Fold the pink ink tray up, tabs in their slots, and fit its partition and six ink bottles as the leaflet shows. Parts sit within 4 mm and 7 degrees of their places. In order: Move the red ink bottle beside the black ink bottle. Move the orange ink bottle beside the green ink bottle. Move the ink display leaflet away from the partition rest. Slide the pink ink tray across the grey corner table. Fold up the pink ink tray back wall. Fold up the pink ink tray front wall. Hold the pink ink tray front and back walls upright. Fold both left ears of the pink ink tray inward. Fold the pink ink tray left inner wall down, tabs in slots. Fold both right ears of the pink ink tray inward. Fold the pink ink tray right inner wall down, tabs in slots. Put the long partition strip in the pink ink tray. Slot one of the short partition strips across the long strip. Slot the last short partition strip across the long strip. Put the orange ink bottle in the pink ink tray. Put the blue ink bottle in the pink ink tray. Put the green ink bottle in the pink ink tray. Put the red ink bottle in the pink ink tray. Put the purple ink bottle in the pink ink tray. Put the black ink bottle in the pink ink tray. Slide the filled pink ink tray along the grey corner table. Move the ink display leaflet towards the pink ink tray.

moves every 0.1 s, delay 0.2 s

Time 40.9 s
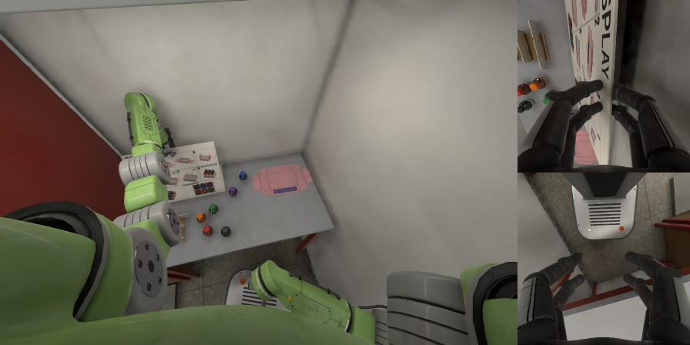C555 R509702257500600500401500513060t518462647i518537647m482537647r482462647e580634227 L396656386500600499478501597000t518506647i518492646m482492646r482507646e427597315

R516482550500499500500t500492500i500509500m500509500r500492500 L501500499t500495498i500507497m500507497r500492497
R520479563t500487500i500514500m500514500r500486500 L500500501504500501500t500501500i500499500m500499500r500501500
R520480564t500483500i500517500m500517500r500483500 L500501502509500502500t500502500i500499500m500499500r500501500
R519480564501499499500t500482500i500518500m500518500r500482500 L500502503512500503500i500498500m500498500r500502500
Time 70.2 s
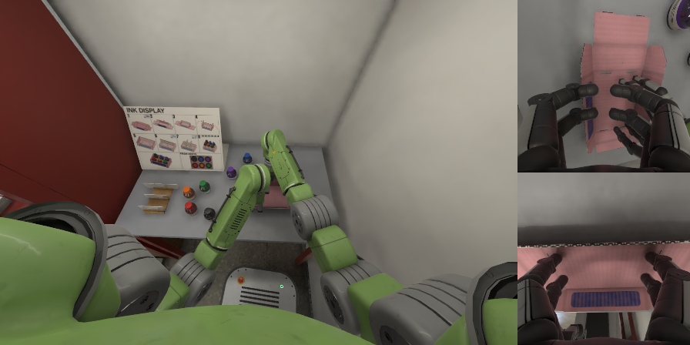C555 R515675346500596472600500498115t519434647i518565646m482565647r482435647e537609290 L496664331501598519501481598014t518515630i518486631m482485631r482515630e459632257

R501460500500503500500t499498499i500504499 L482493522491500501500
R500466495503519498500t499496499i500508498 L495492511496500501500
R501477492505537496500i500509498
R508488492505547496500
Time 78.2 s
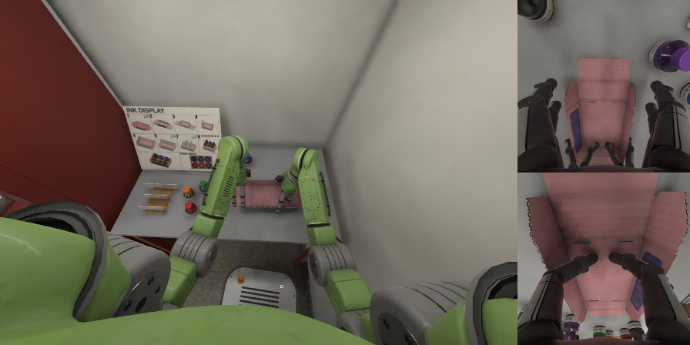C555 R526675341475597500498500400013t518485646i518515646m482585641r482433648e550630266 L482664341500600500501500600126t518574647i518426647m482426647r482574647e461624271

hold
hold
hold
Rt500498500i500500501m500494502r500501498
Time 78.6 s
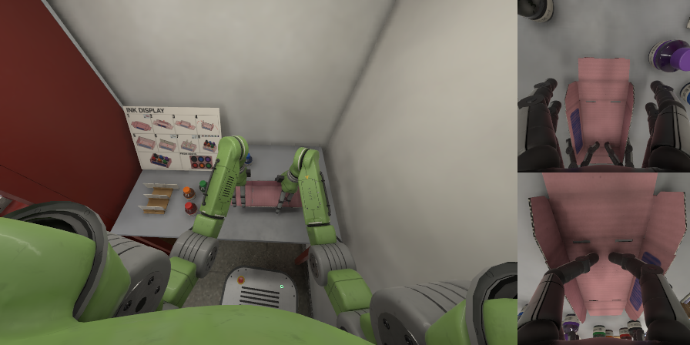C555 R526675341475597500499500400012t518486646i518514646m482584642r482437648e550629266 L482664341500600500501500600126t518574647i518426647m482426647r482574647e461624271

Rt500497501m500493503r500498498
Rr500497497
Rt501497501i500501501m500494503r500499498
Ri500502501m500493503r500503499
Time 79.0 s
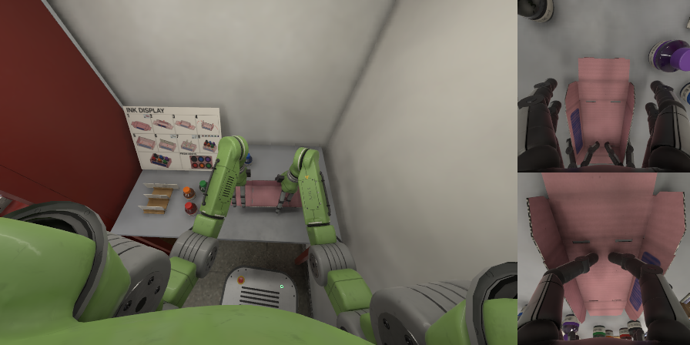C555 R526675341475597500498499400012t518486646i518514646m482583642r482436646e550629266 L482664341500600500501500600126t518574647i518426647m482426647r482574647e461624271

Rt501496502i500503501r500508501
Ri500504501m500493503
hold
Rt499500500i500501500
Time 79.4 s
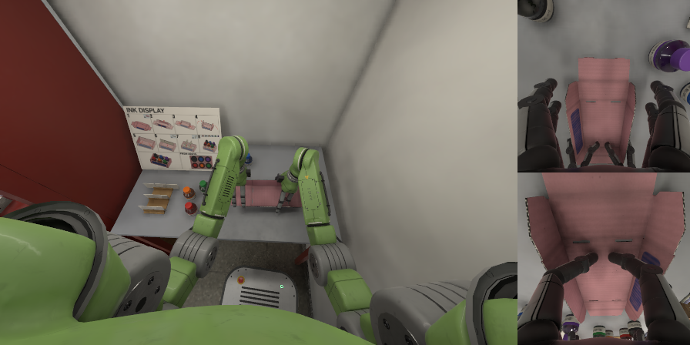C555 R526675341475597500498500400013t519486647i518514647m482581643r482436645e550629266 L482664341500600500501500600126t518574647i518426647m482426647r482574647e461624271

R500504498500500500500t499498500m500495502
Ri500499500m500495502
Rt499497501r500505501
Rt500497501i500498501m500495501
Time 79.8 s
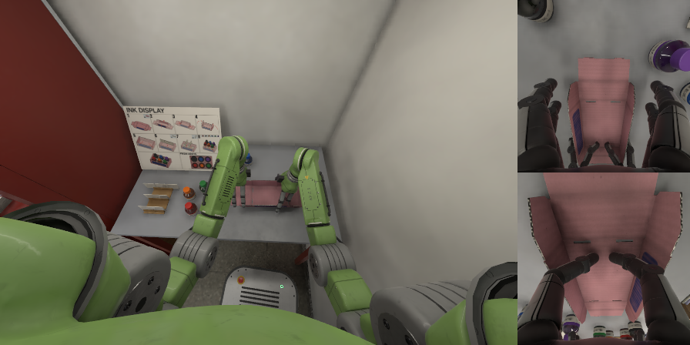C555 R526675341476597500498500400013t518486646i518515646m482578644r482438645e550630266 L482664341500600500501500600126t518574647i518426647m482426647r482574647e461624271

Ri500498502
hold
Rt501501500i500501500m500497501
Rm500497501
